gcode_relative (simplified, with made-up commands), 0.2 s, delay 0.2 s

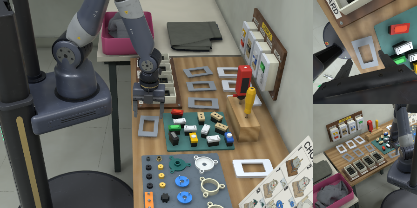R 265 -176 56, -1 1 -100, 86 -51 -2, 81. Base. Camera -271 -1237 943, 38 72 -58, 89 -46 2

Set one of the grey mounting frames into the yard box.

G4 P0
